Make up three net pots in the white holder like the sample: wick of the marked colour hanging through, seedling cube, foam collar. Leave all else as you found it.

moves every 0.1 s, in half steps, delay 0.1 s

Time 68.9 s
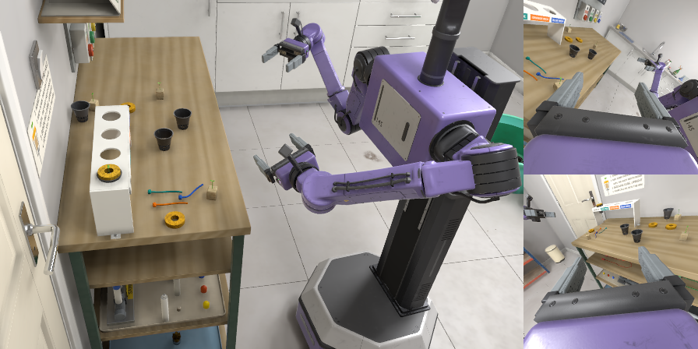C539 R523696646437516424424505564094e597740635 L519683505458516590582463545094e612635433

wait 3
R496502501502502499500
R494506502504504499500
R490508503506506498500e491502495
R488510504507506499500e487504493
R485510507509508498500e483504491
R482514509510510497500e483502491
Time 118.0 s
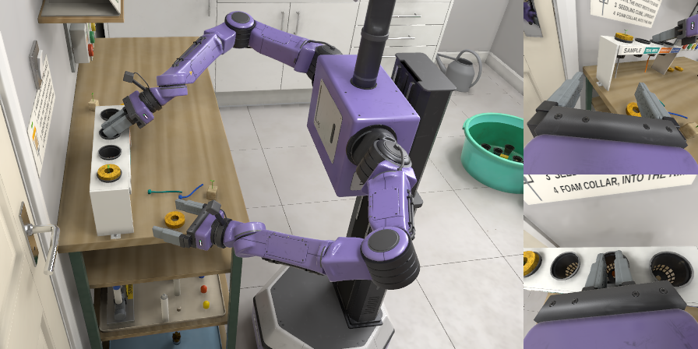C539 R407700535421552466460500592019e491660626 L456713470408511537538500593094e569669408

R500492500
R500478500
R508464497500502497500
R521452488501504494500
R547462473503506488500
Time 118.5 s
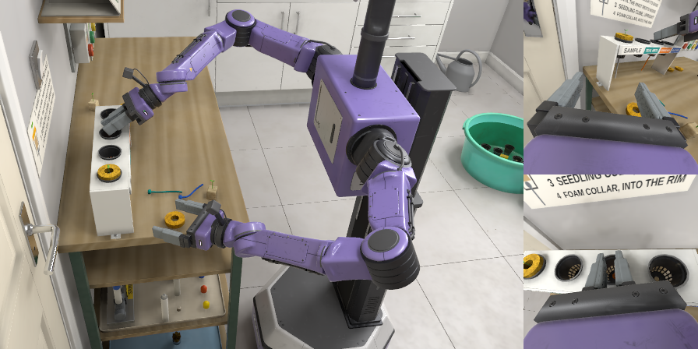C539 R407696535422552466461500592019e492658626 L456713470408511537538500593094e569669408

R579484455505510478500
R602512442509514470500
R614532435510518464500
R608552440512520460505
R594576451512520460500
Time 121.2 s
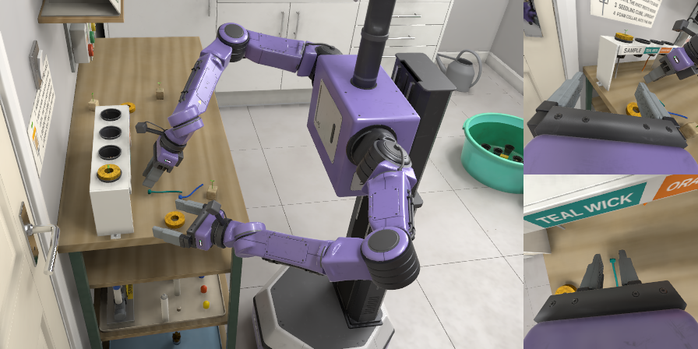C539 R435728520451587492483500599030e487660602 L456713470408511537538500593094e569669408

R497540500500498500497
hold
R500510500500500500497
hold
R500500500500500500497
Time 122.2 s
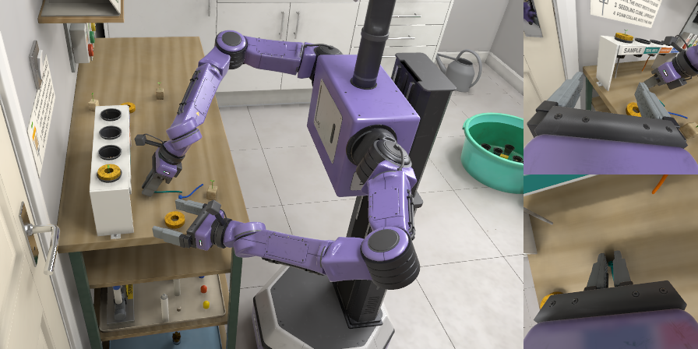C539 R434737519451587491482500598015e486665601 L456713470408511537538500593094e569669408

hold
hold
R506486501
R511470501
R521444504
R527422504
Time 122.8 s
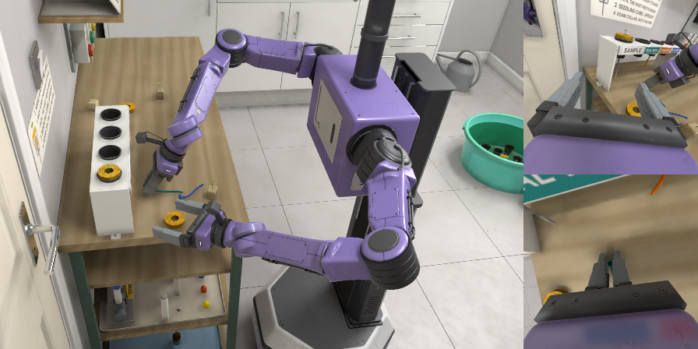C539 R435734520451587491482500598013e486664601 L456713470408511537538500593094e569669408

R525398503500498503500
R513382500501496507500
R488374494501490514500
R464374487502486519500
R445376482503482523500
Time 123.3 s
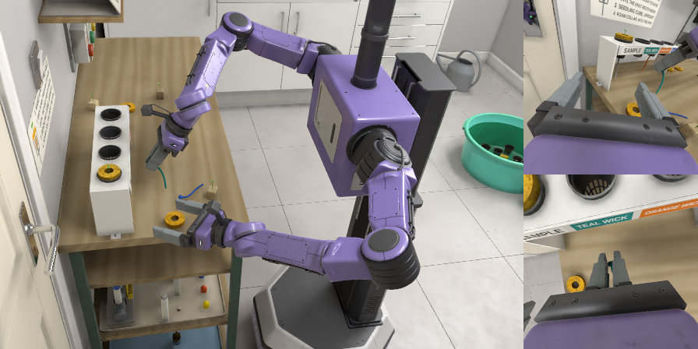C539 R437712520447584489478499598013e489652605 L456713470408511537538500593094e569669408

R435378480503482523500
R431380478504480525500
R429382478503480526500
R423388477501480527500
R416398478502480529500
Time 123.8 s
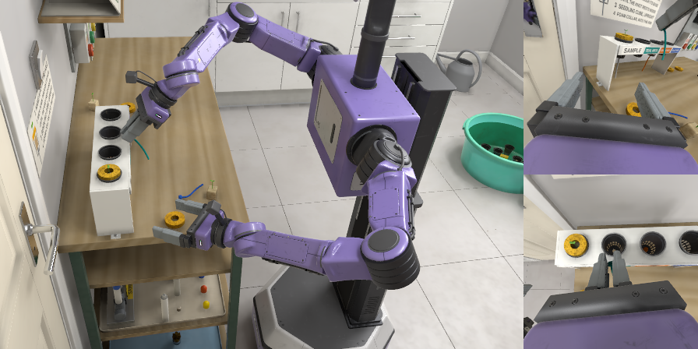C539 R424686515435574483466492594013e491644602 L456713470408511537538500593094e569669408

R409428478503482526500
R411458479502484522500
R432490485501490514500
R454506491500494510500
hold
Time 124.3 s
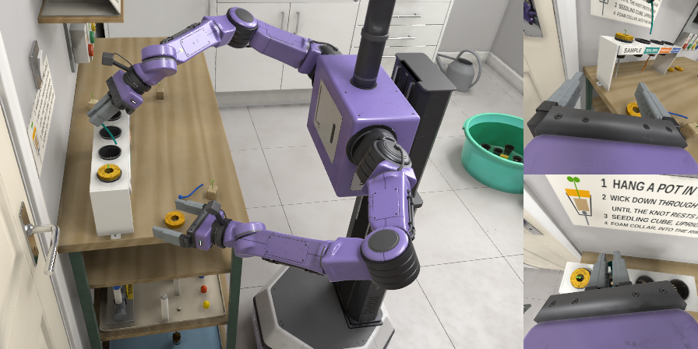C539 R408674510427564476457485589013e491645595 L456713470408511537538500593094e569669408

R492506499
hold
hold
hold
hold
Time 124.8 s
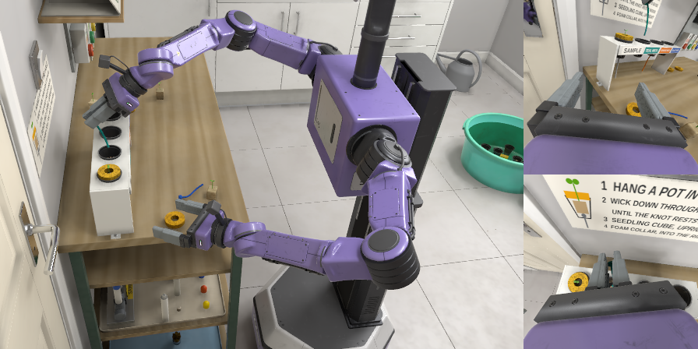C539 R405675510426563475457484589013e491647594 L456713470408511537538500593094e569669408

hold
hold
hold
hold
hold
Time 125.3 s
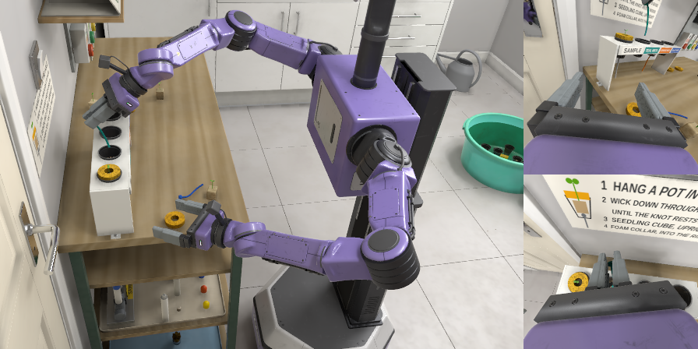C539 R405676510426563475457484589013e491647594 L456713470408511537538500593094e569669408

hold
hold
hold
hold
hold
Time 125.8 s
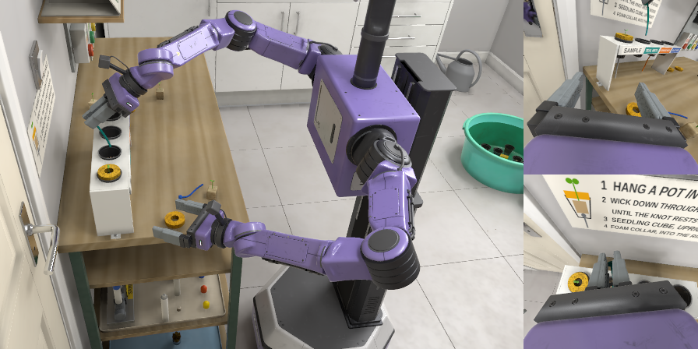C539 R405676510426563475457484589013e491647594 L456713470408511537538500593094e569669408

R498512501
R497524500
R496536501
R494540499
R497542500
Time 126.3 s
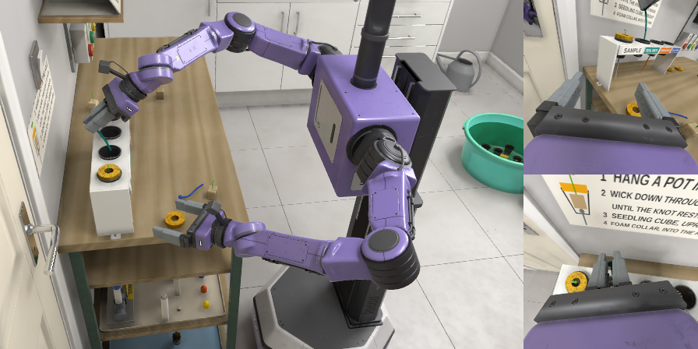C539 R404679510426563475457484589013e490648594 L456713470408511537538500593094e569669408

R499542498
R500542500
R500540500
R500540500
R501538502
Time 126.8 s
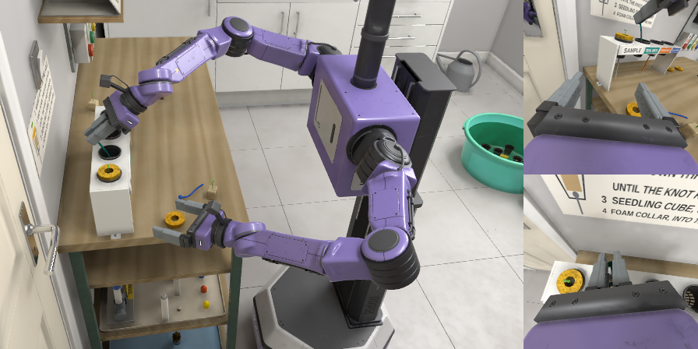C539 R404689510426563475457484589013e489652594 L456713470408511537538500593094e569669408

R507536502498500501500
R515532503494502502500
R525522508486508501500e496514534
R530514515478514502500
R532510518476516502500
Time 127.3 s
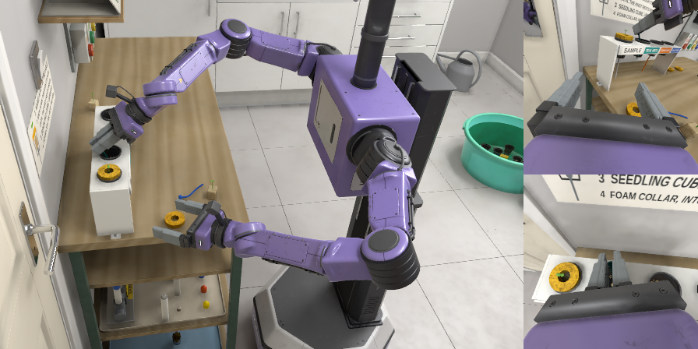C539 R407695510425561474459488590013e488654597 L456713470408511537538500593094e569669408

R531512516477516503500
R523520513483512501500
R513526507
R505520503
hold
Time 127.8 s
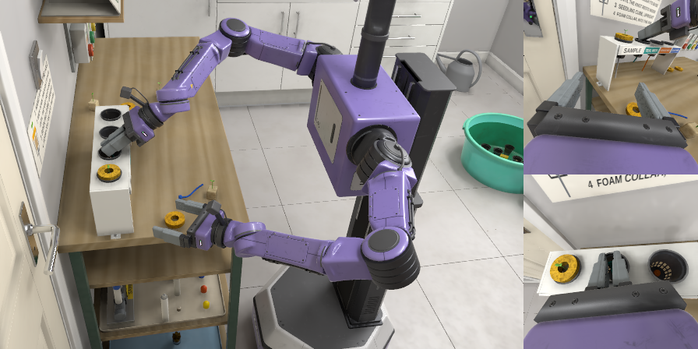C539 R412699513422557473467500595013e488657604 L456713470408511537538500593094e569669408

R500502500
hold
hold
R500500500500500500506
hold
hold
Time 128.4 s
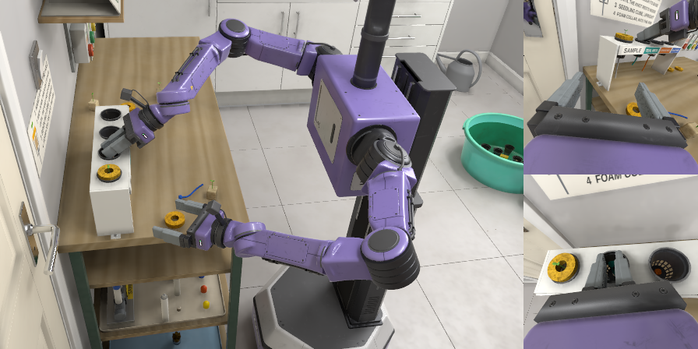C539 R411700513422557473467500595019e487657604 L456713470408511537538500593094e569669408

hold
R500492500
R500478500
R508462501502498499500
R521450504503496495500
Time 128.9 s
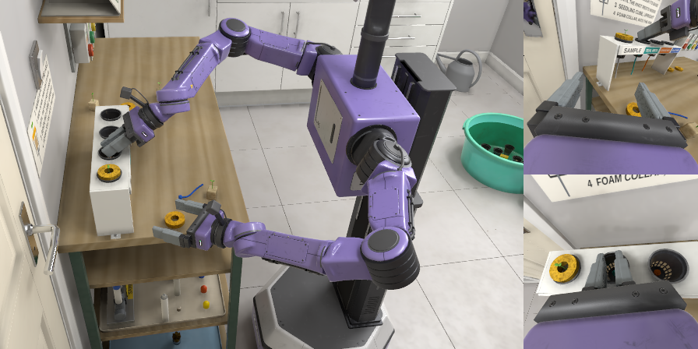C539 R411698513422557473467500594019e488657604 L456713470408511537538500593094e569669408

R546460507508488488500
R576484511512482480500
R596518511517474473500
R604544509519472469500
R603562505519470469504
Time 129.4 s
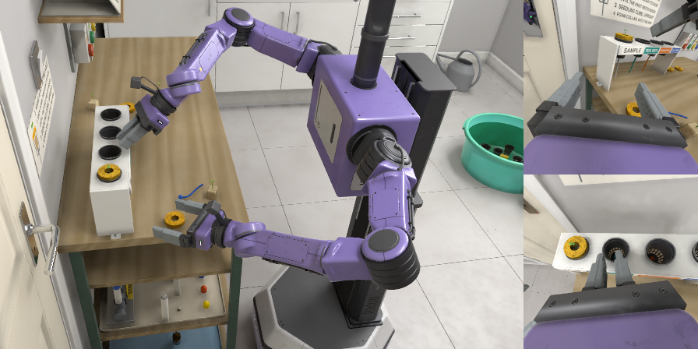C539 R424694515433567470457497590019e490651610 L456713470408511537538500593094e569669408

R601574501519470467500
R598580501519470467503
R598584501519468467500
R597580502519470469510
R589574503518472471500
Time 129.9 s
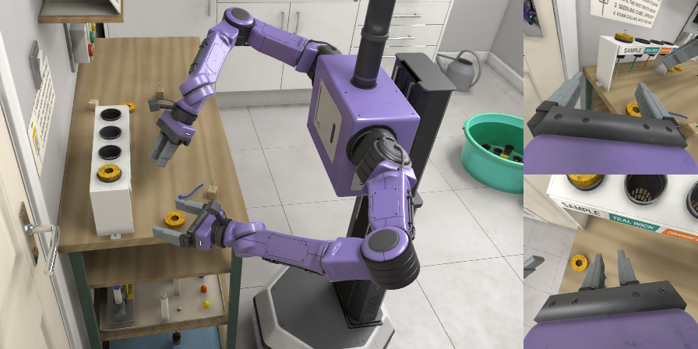C539 R446710516457585469437497578036e490652614 L456713470408511537538500593094e569669408

R575560501516478475500
R557546501511482481500
R536530500507490487500
R517516502503494495500
hold
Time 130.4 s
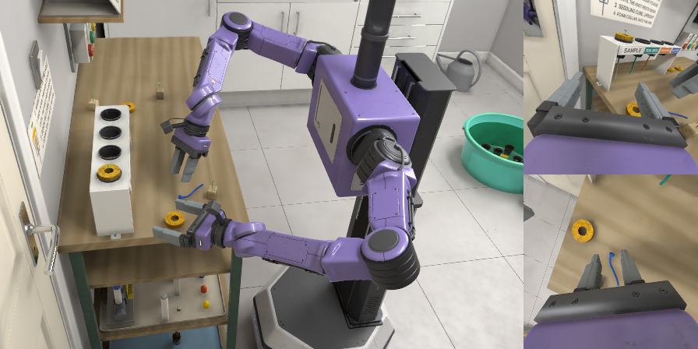C539 R458720517473592472427500568036e489655613 L456713470408511537538500593094e569669408

hold
hold
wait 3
R499508498
R496522495500500500497
R494542492
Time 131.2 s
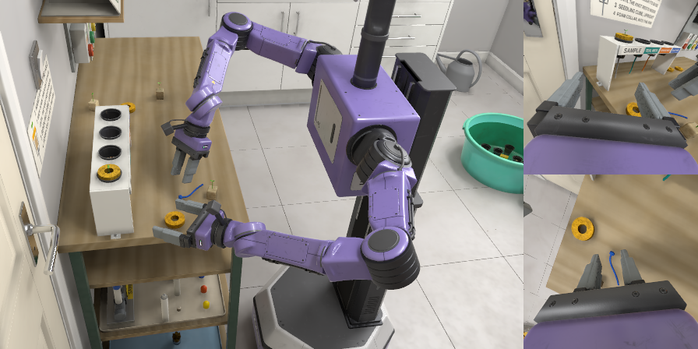C539 R459721517474593472426500567036e489656613 L456713470408511537538500593094e569669408

R491558489500498500500
R491566489
R494566492500498500500
R496554495500500500497
R499538498
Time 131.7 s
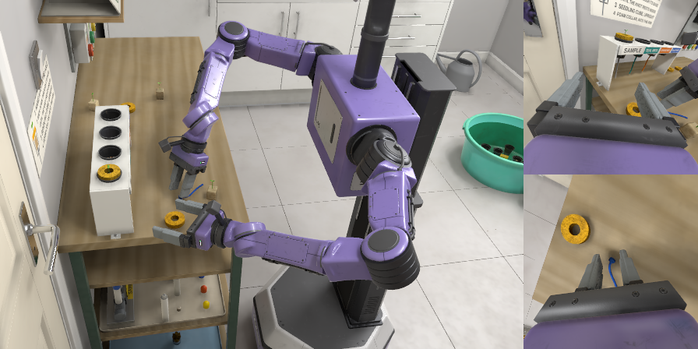C539 R457734515475593472425500567030e487661610 L456713470408511537538500593094e569669408

R498520501500500500497
R500510500
R500504500500500500497
hold
R500500500500500500497
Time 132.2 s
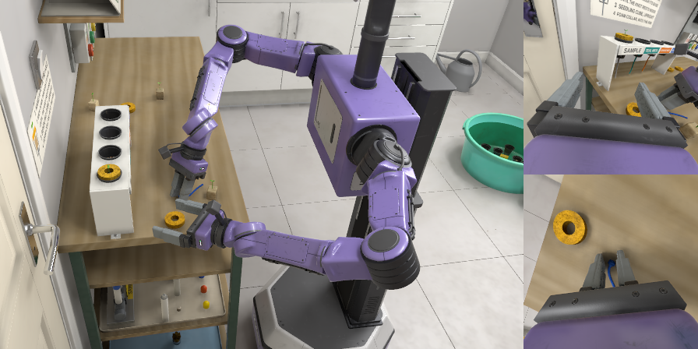C539 R457738514475593472425500567024e487664609 L456713470408511537538500593094e569669408

hold
R500498500500500500497
hold
R500498500500500500497
hold
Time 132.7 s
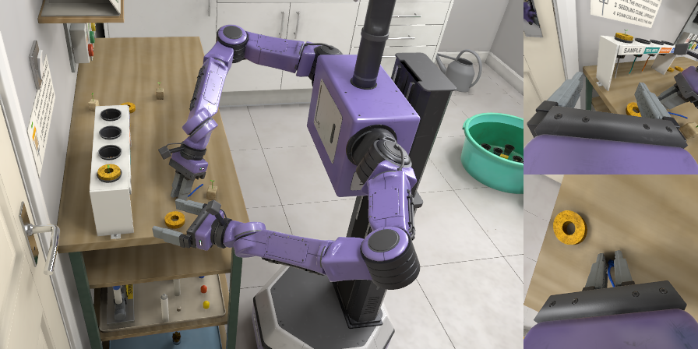C539 R457738514475593472425500567015e487664609 L456713470408511537538500593094e569669408

R501500502500500500497
hold
hold
R500500500500500500496
R500500500500500500509
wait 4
R502486503
R506470508
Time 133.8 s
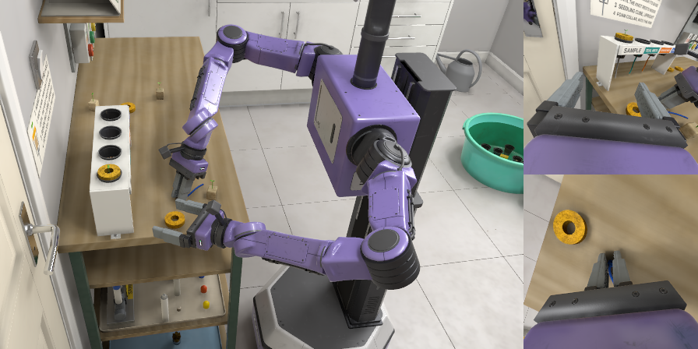C539 R457738515475593472425500567014e487664609 L456713470408511537538500593094e569669408

R512442516
R517420525
R509398537498502504500
R492388547496506508500
R461392557496510514500
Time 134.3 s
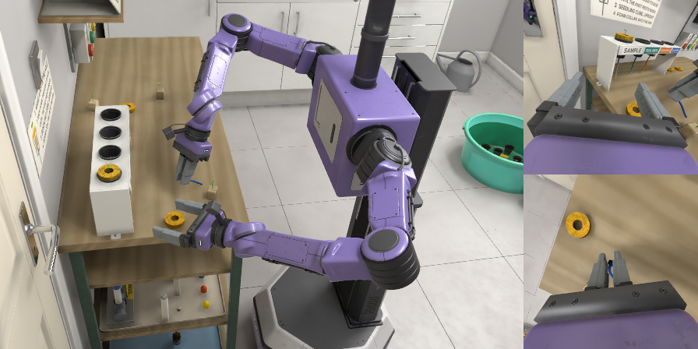C539 R459723519474592472426499567014e489657615 L456713470408511537538500593094e569669408

R433402564495514519500
R414412569493516523500
R405418570493518526500
R404420572493518526500
R404420572493518526500
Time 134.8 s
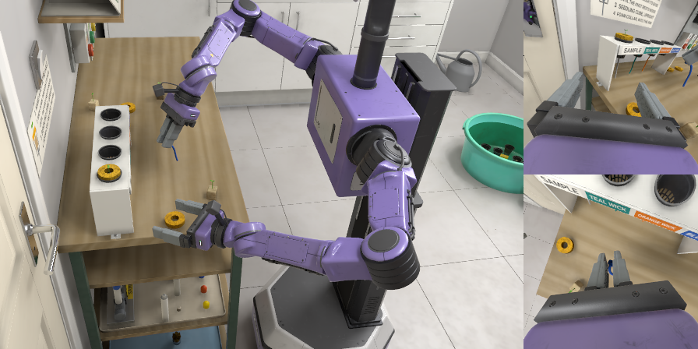C539 R444703533457586471434493575014e494650627 L456713470408511537538500593094e569669408

R404418572493518526500
R404420572491518527500
R402420570491518527500
R401420569491518527500
R396422565491520527500
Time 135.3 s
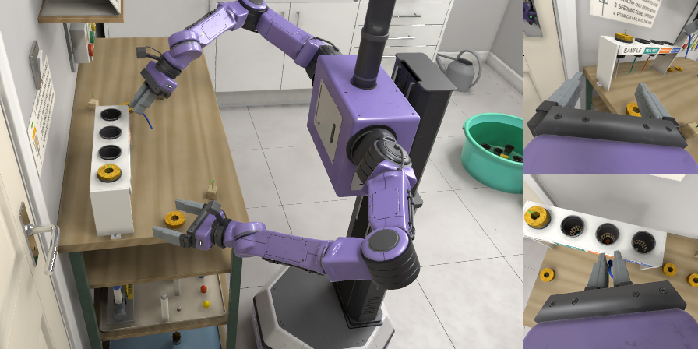C539 R423686547438574472446486583014e499648635 L456713470408511537538500593094e569669408

R394428556491520527500
R393448536492518525500e484510480
R402470515493514521500
R425494499495510517500
R452508495
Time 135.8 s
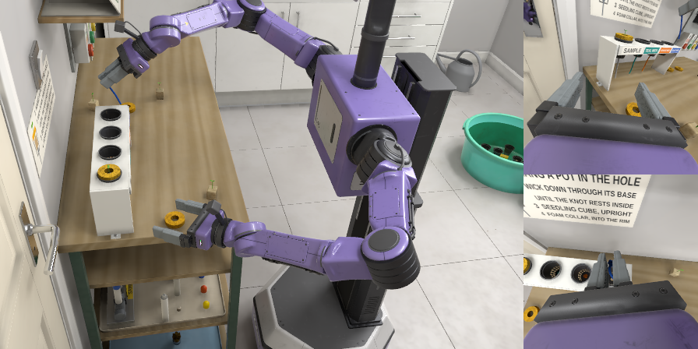C539 R401674556424560477460484590014e498648633 L456713470408511537538500593094e569669408

R478510495498504507500
R493506498500502503500
hold
R500500500
hold
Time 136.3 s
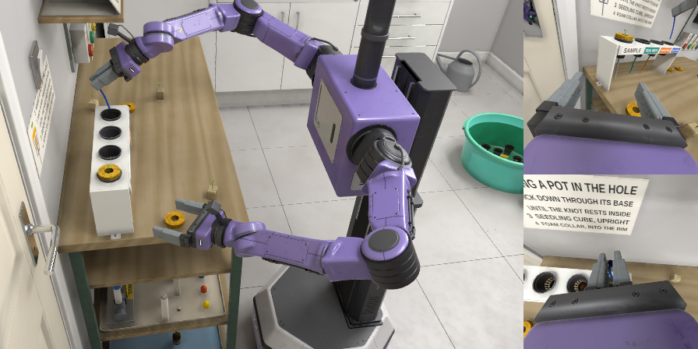C539 R397675555421557478463483591014e496650630 L456713470408511537538500593094e569669408

hold
hold
hold
hold
hold
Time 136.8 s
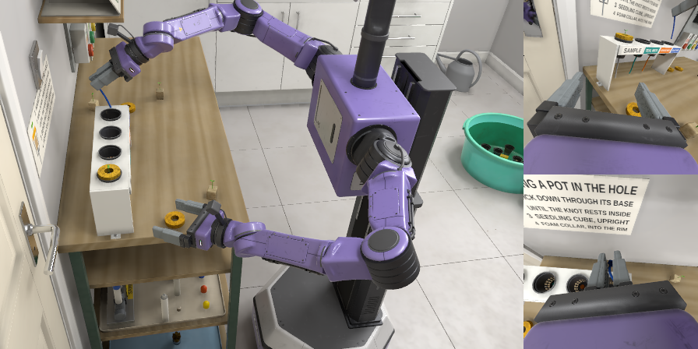C539 R397675555421557478463483591014e496650630 L456713470408511537538500593094e569669408

hold
hold
hold
R499510496
R500522490
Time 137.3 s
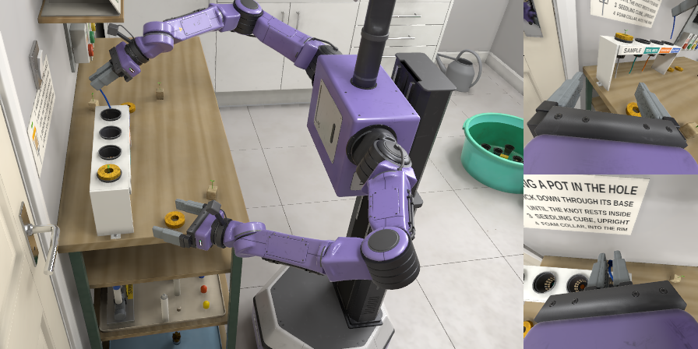C539 R397675555421557478463483591014e496650630 L456713470408511537538500593094e569669408

R499534486
R500540484
R501542489
R499542493
R500542497
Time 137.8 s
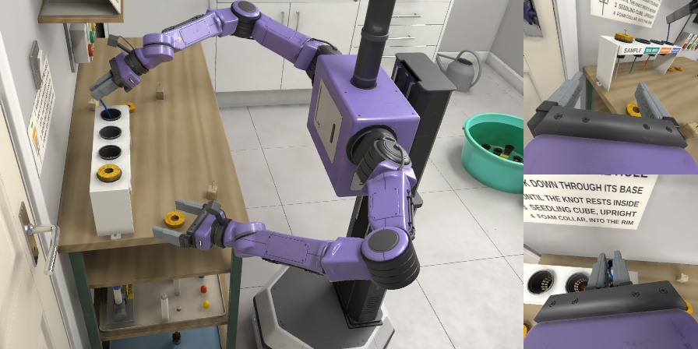C539 R396682552421557478463483591014e494652628 L456713470408511537538500593094e569669408

R500542500
R500542500
R501540502
R505536503497502500500
R511530507493504501500
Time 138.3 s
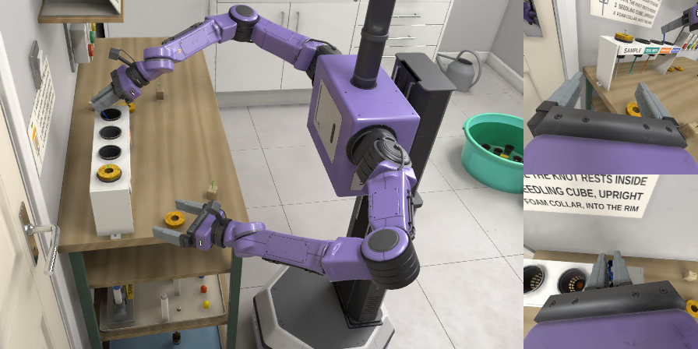C539 R396691552421557478463483591014e494655629 L456713470408511537538500593094e569669408

R516524513487508503500
R522518521480512503500
R524514524475514504500
R522514524474514503500
R515520516481512502500
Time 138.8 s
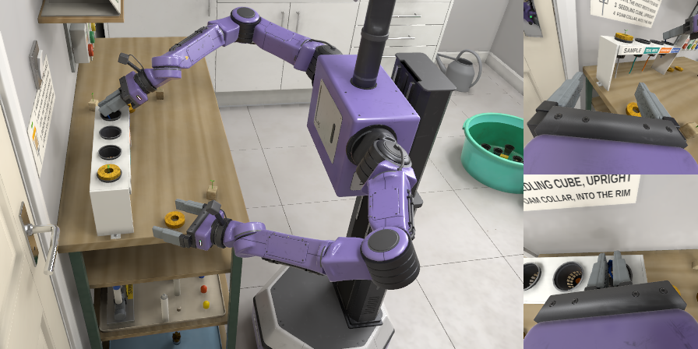C539 R400696556418553477470494595014e495659634 L456713470408511537538500593094e569669408

R509526508
R504520502
hold
hold
R501500502
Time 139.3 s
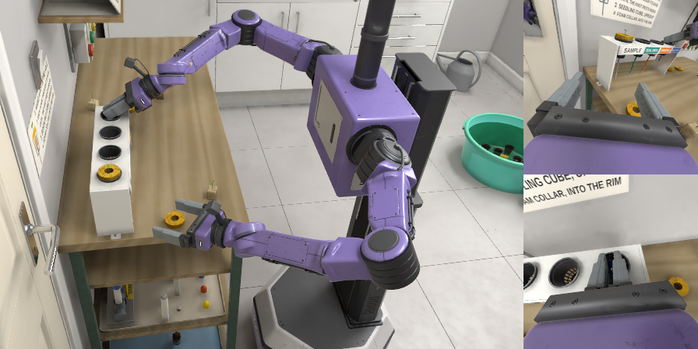C539 R402700557417551477474500596014e496662637 L456713470408511537538500593094e569669408

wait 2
R500500500500500500510
R500500500500500500504
R500500500500500500497
hold
R500492500
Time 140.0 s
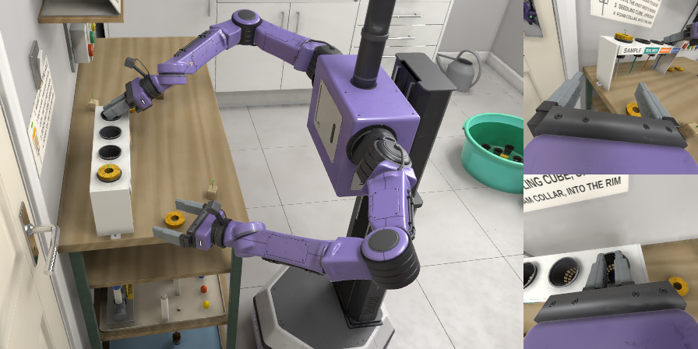C539 R402700557417551477474500596018e497662637 L456713470408511537538500593094e569669408

R500480500500500500497
R500456500
R498434501500502500500
R492428516499506498500
R482438542499512498500
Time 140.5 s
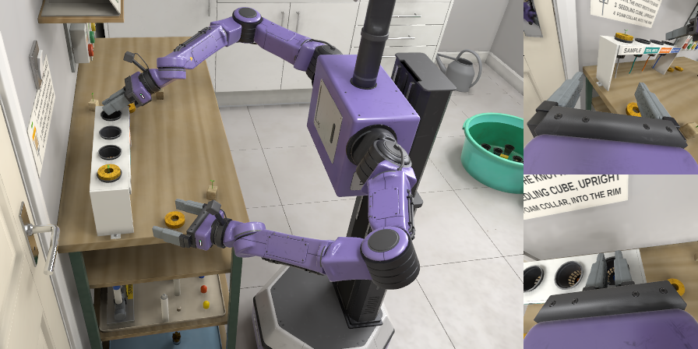C539 R402694558417551478474500597017e497660637 L456713470408511537538500593094e569669408

R470472575499516498500
R459510599500518500500
R453544611500518500507
R451560615502516499500
R453566614502516499504
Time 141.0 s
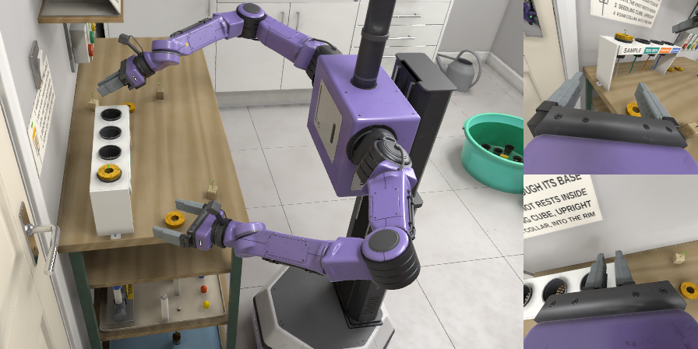C539 R395689572415552486484500599024e499658641 L456713470408511537538500593094e569669408

R454566616500516500500e508536519
R455566613500516500504e507536515
R454566616500516500500e503536510
R453564614500516500504e501532504
R453564614500516500500
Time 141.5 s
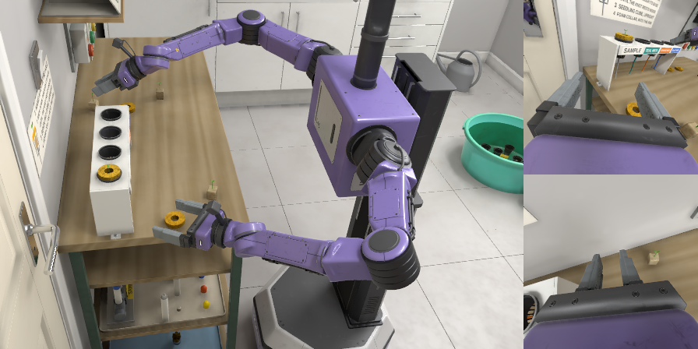C539 R384703596415552496496500600032e501666644 L456713470408511537538500593094e569669408

R456562609500516500511
R460558601502514499500
R466548583502512499500
R474536564500510500500
R484522541
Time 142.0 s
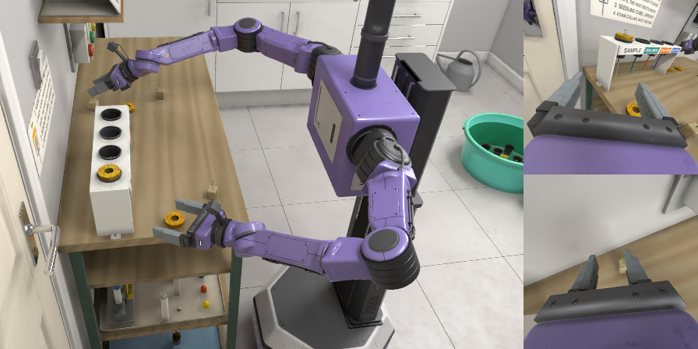C539 R375716619415553506506500600047e499671643 L456713470408511537538500593094e569669408

hold
R498502507
hold
hold
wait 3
R494510499500502500500
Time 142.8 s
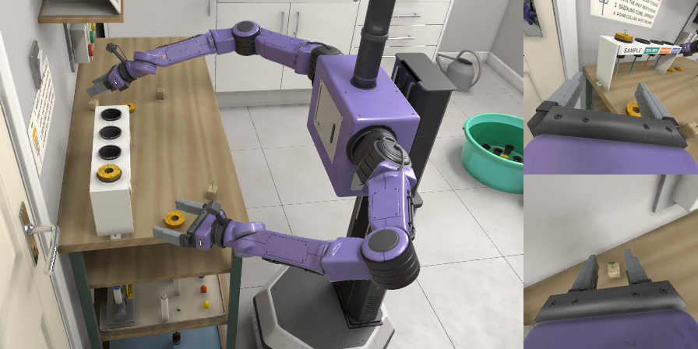C539 R373719624415553508509500600047e498673641 L456713470408511537538500593094e569669408

R492522499500506500495
R486540498500508500500
R483552498500508500491
R487550500500506500500
R494540499500504500500
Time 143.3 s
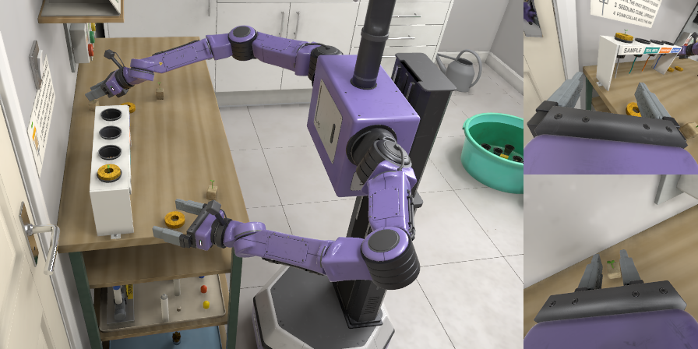C539 R370726623416553511513500599033e496676637 L456713470408511537538500593094e569669408

R500522500
R501512502
R500502500
R500500500500500500493
hold
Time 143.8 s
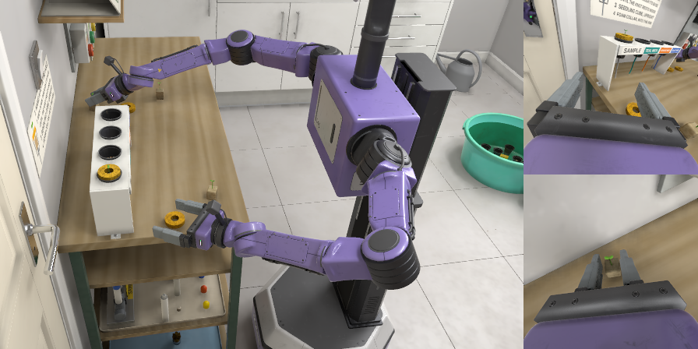C539 R370730624416553512515500599031e495678635 L456713470408511537538500593094e569669408

hold
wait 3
R500500500500500500497
hold
hold
hold
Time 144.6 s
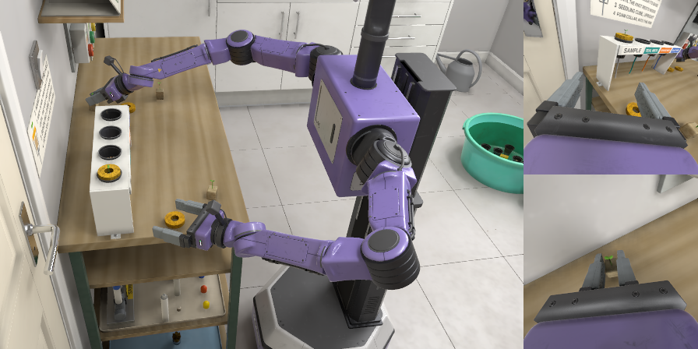C539 R370730624416553512515500599024e495678635 L456713470408511537538500593094e569669408

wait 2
R500486500
R502472496
R518454483500498500500
R539446466500494500500
R563442444500490500500
R581444428500486500500
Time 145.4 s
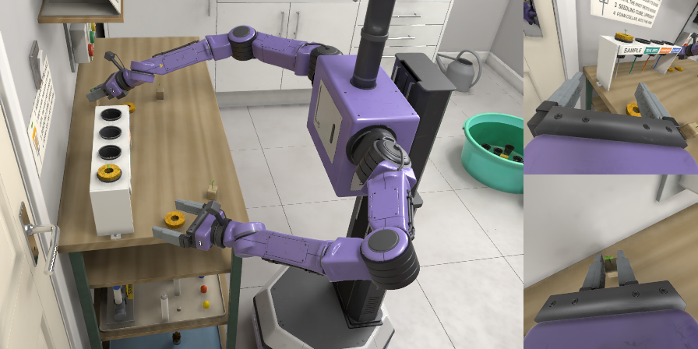C539 R372724621416553511513500599024e497675639 L456713470408511537538500593094e569669408

R592448419502486499500
R594450415500484500500
R594450415500484500500
R595450414499484498500e536486535
R595450414500484497500
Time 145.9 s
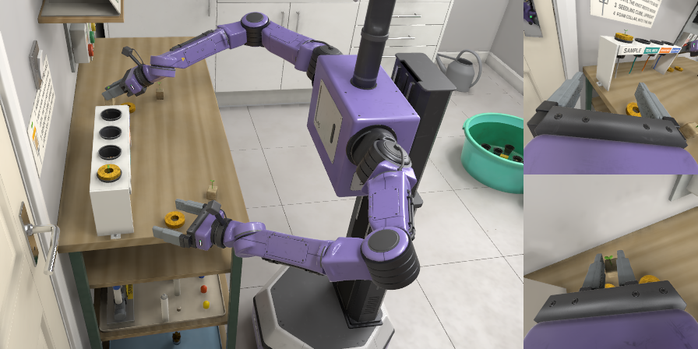C539 R391713605415552503503500600024e506668650 L456713470408511537538500593094e569669408

R595452414500484497500
R595450414500484500500
R595452414500484500500
R595450414500486500500
R595450414500484500500
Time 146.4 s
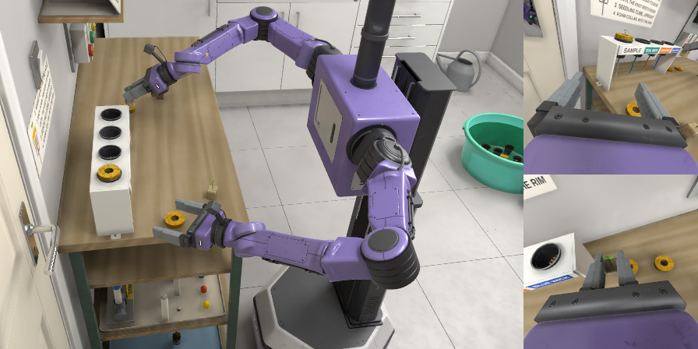C539 R411702588415553493492500600024e512665656 L456713470408511537538500593094e569669408

R592450414500484500500
R583450411502482499500
R545458418502482499500
R502468429500482497500
R470482452499486498500
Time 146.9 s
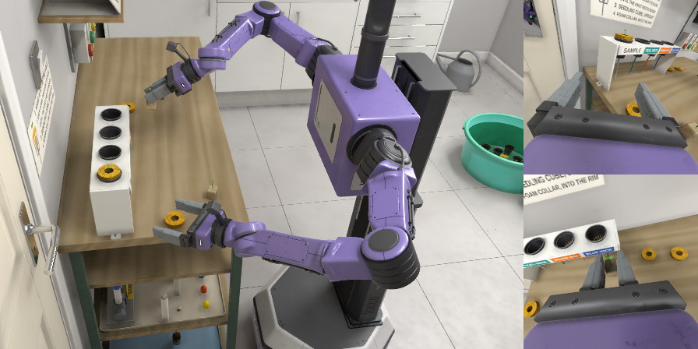C539 R429691570417553483480499598024e511660655 L456713470408511537538500593094e569669408

R462492472
R473496488
hold
hold
hold
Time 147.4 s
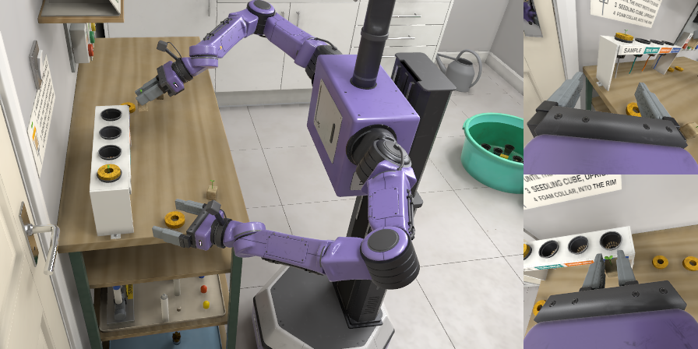C539 R424689563418553478474500597024e507658650 L456713470408511537538500593094e569669408

hold
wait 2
R489500499
R472498494
R449496487
R428494481e466504463
